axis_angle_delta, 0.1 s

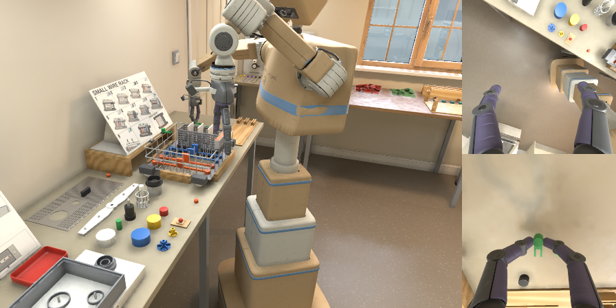R 307 -647 54, 1 0 -100, -55 -83 0, 12, tips 0 -16 145, 0 13 146. L 370 421 397, 0 0 -100, 0 -100 0, 126, tips 0 75 146, 0 -74 147. Base. Camera 529 1186 725, -21 -88 -43, -98 22 3

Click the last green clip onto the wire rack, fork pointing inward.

right position: -0.2 0.0 4.6; rotation: 0.06 0.03 -1.00 9.0; gripper: 0.1; thumb: 0.0 0.9 -0.3; index: 0.0 -1.4 -0.6
left position: 0.0 0.0 0.0; rotation: -0.89 -0.45 0.00 0.1
